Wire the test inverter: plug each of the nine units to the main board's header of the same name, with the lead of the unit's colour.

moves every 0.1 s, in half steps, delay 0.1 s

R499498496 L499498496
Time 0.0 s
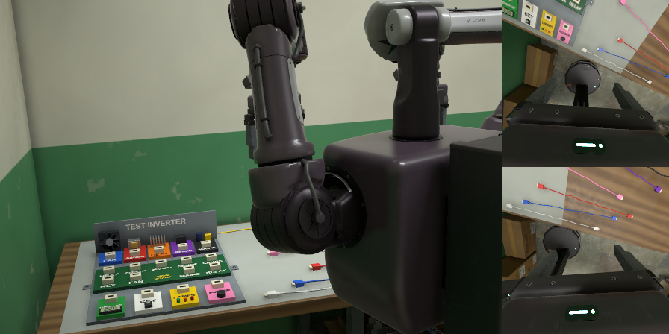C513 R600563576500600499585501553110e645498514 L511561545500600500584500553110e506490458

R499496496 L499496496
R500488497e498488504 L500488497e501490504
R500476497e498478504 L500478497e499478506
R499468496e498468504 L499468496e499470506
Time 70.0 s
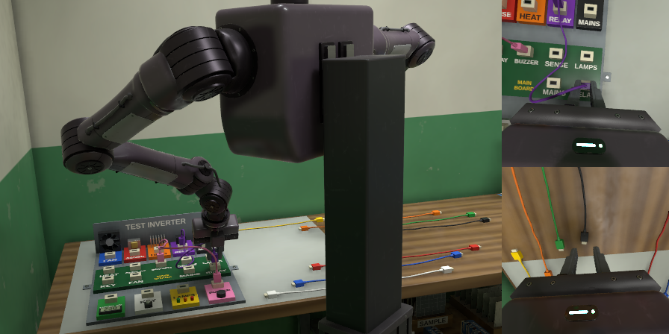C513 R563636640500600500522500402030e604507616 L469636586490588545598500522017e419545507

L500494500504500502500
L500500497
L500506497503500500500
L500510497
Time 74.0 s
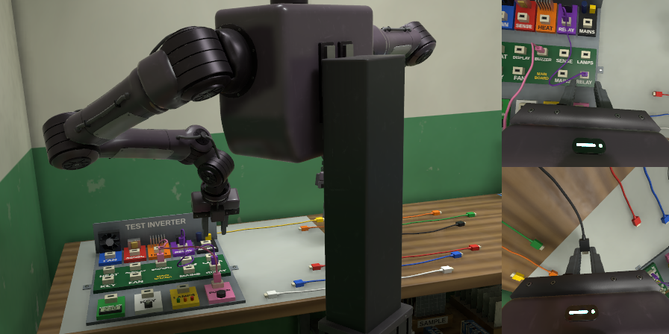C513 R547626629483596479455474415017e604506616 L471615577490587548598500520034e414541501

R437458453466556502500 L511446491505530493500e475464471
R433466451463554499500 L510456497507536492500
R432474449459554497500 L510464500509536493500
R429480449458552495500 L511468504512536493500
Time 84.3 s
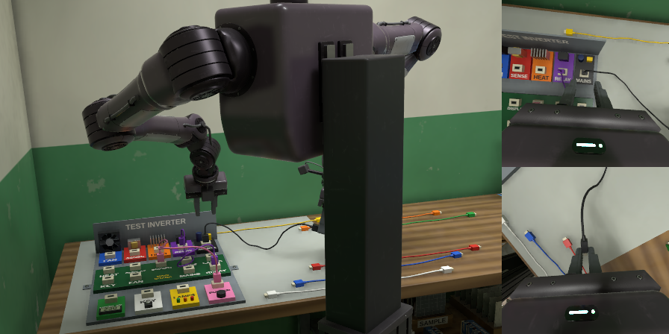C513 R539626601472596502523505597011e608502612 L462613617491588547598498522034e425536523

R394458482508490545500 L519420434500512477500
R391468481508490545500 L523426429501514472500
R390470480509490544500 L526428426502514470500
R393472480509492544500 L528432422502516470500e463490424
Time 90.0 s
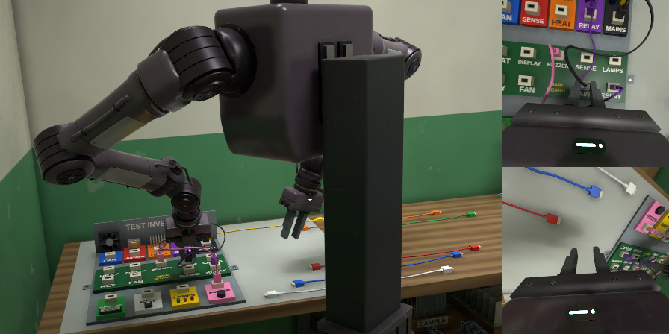C513 R519626589467594499426473438030e598516621 L453633582490588546597500522017e414545491

R506504495503488495500 L500506497
R513508494508474491500 L500512497
R518510496511462489500 L500512497
R522514495514452486500 L500510497500500500500
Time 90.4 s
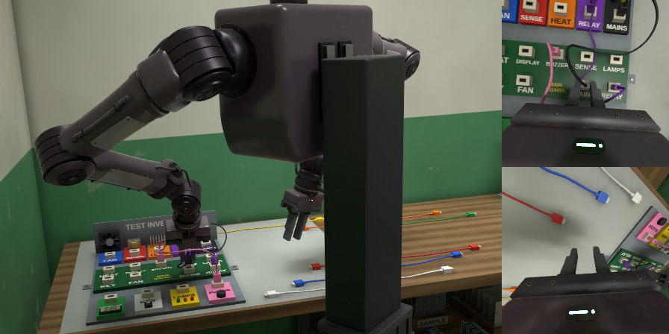C513 R521627589471596499435479427030e597517622 L453635582490588546597500522017e414546491

R523516494515446483500 L502512496
R526518495514444482500e468516518 L500514497
R526518495511442481500e466516519 L500518497
R524516499508440481500 L500522497
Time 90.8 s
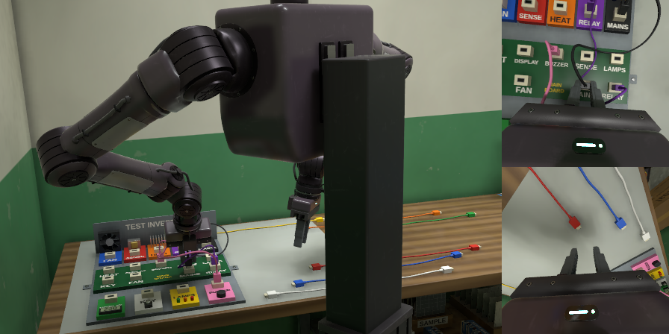C513 R526631588484599499469494405030e592520624 L453636582489588546597500522017e415546492

R525516496506444482500 L499528496497500500500
R522514498505452483500 L499530496
R516510498503462488500 L499528496
R510506500501474492500
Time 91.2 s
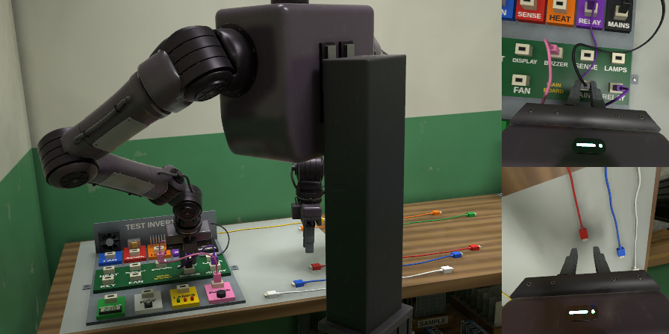C513 R531635587497600500509500400030e586524627 L453638582489588547597500523017e415547492

R506504501501486494500 L499514496
L499504496
L499502496
hold
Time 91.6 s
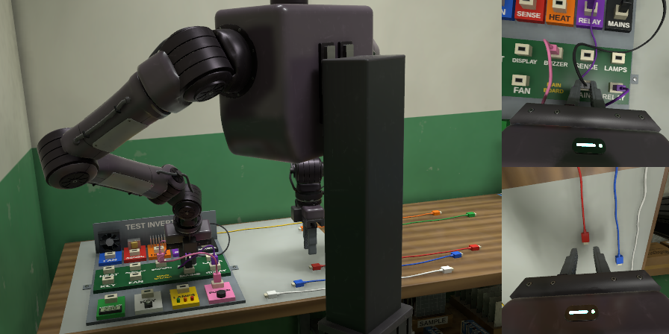C513 R532636588500600500519500402030e583525628 L453638582490588546597500522017e415547492

hold
hold
hold
hold
R501520494 L500500497500500500511
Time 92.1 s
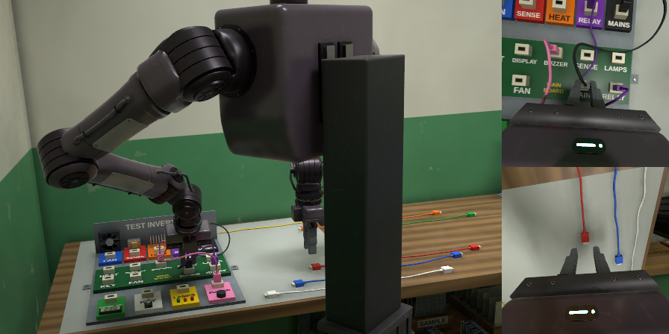C513 R532635588500600500518500402030e584525628 L453638582490588546597500522017e415547492

R501540494500498500500
R499548496500496500500
R499548496500496500500
R499534496
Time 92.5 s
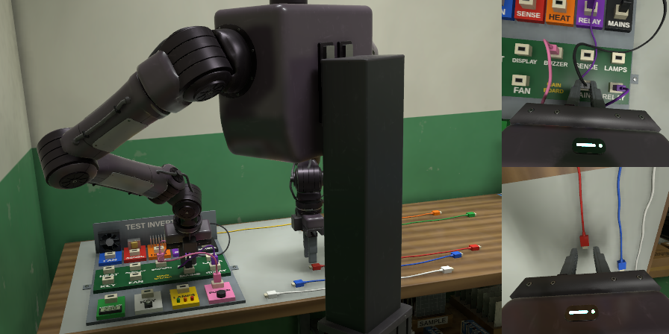C513 R532643587500600500520500402030e581529628 L453638582490588546597500522017e415547492

R500516497501500502470 L500498497
hold
R503500498500500500500
R500500497
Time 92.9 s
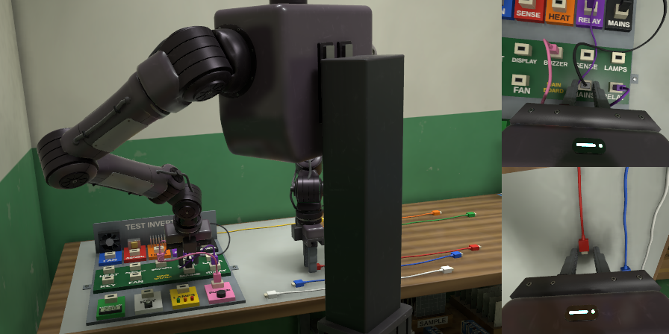C513 R532648587500600500521500402030e579532628 L453638582490589545598500522028e415547492

hold
hold
R499496498 L500496497
R499476498 L501486492e494490499
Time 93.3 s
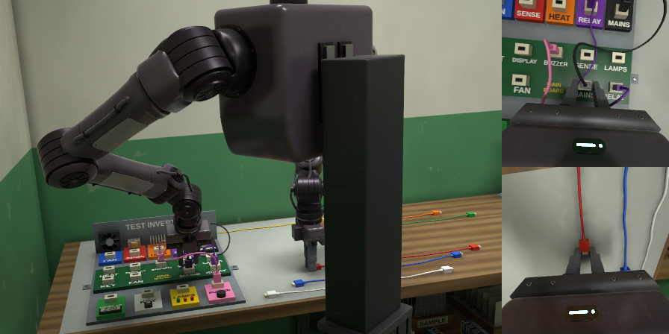C513 R532648587500600500521500402017e579532628 L453638582490588545597500522028e415547492

R498456497498506501500 L503470485500500500506
R491448495489526506500 L505456478
R482448494482544509500 L506446472
R476452496476556511500 L506436472
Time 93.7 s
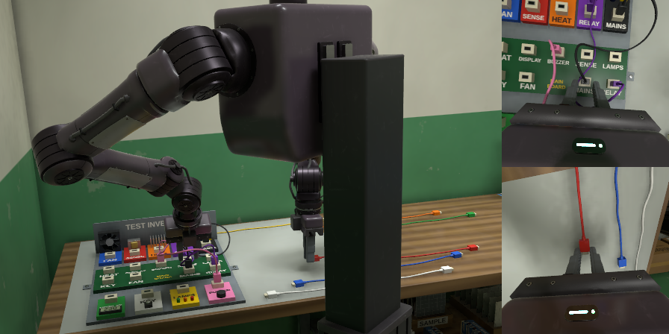C513 R531640587498600497512497401017e583527627 L453632579490589545597500522028e413545489

R473456495473560511500 L507428474e486478486
R472456497471562508500 L507426477502504499500e484470490
R470456498469562506500 L510428480502510499500
R470458498467560503500 L517432486503520495500
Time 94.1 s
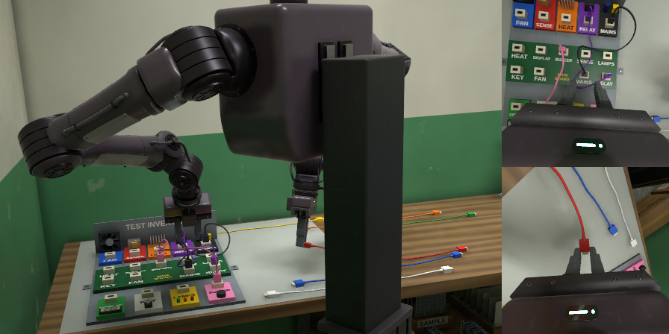C513 R525630586485597480468476408017e592519624 L455616574491588546598499521034e410540485

R471458495466558502500 L525438496507528492500
R469462496463558499500 L527450502508534494500
R465466497459556497500 L528460506509538493500
R459470499458554495500 L527464509512538493500
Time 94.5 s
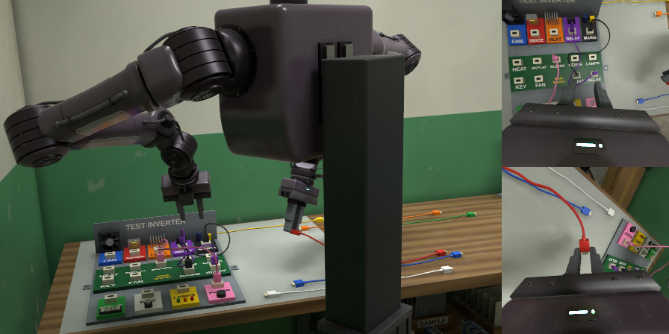C513 R518621586471589465433455441017e597514622 L460603573504586550600495501034e407534480

R456474502455552492500 L526462510515536493500
R454478500454550490500 L526464507515534493500
R453480499454548488500 L528468506518534494500
R452480500452546484500 L532478508518534494500
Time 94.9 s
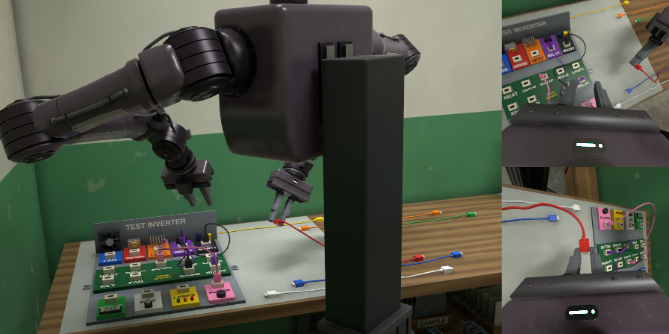C513 R509615587459577450415448490017e596514622 L466595575523580555596491472034e406531475

R453480502449544484500 L536488510521534494500e501500494
R453480502448542482500 L537498511522532495500
R453478502447538481500e473516514 L537504511522530495500
R456480502448534480500 L537508511522524495500
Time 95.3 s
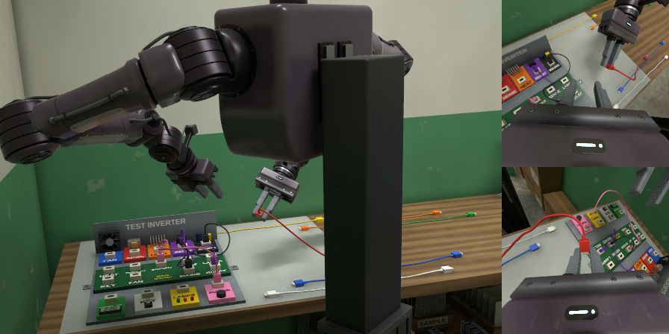C513 R498611588449561439414465537017e592518625 L473592578541570558585494447034e407532473

R461482503454532483500 L533512512518520496500
R472484499463524486500 L528514513512514499500
R479488499474516490500 L525516516507508499500
R489494499486510496500 L524518517
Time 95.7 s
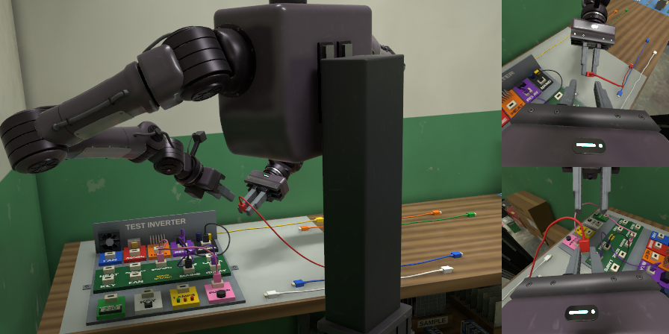C513 R489607589441545433423494564017e588521626 L480595582552562559575500434034e408536476

L519520518502500499500
L518518516
R500498497500500500500 L516516513
L508508507
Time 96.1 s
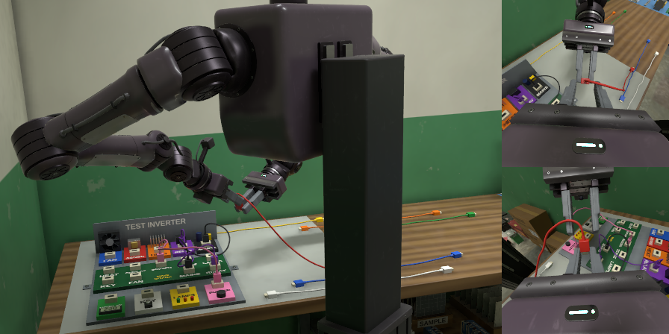C513 R488606589439542433426500567017e587522626 L485599586554560559574500433034e410541481

L502502499
hold
hold
L500498497
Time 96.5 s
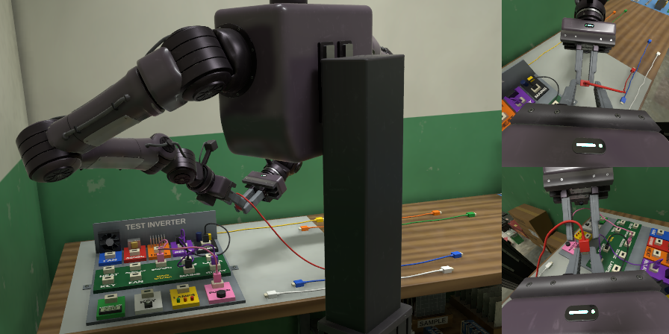C513 R488606589439542433426500567017e587522626 L486600587554560559574500433034e411542483

hold
hold
L504504502503500500500
L507508505506502501466
L505506503504502499500
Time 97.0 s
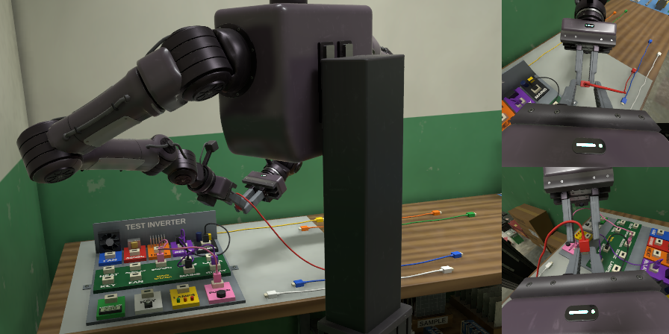C513 R488606589439542433426500567017e587522626 L487601588554559560574501433034e411542483

hold
hold
hold
hold
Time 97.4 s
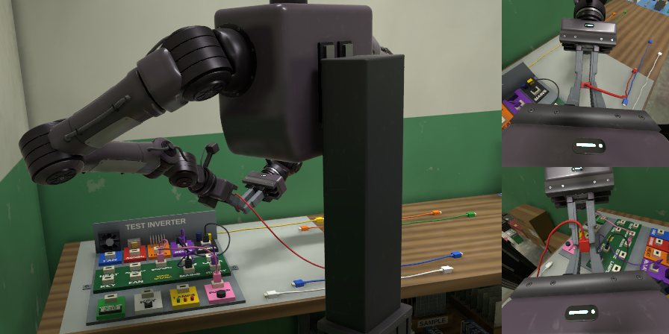C513 R488606589439542433426500567017e587522626 L487602589554558560574502432017e412543483

R500500497500500500513
hold
hold
hold
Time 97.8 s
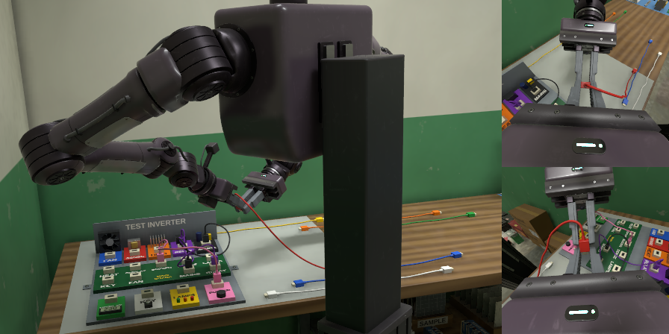C513 R488606589439542433426500567017e587522626 L487602589554559560574502432017e412543483

hold
hold
R502496499 L496496495
R513490510 L483486488498498501500
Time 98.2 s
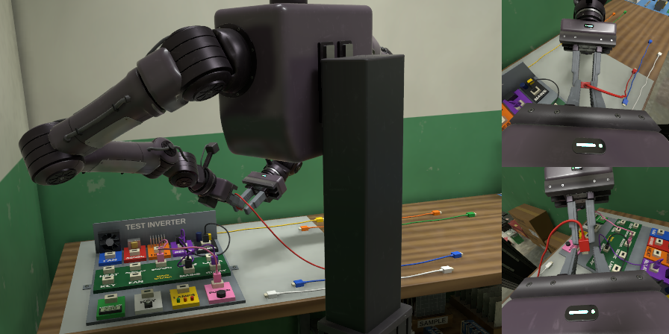C513 R488606589439542433426500567030e587522626 L487602589554558560574502432017e412543483

R523484523502502496500 L466478486496494501500
R526492523505508478500 L440482501486486501500
R525504519507514461530 L418488522480476503500e485466517
R520514515511522453500 L403492536475470504500
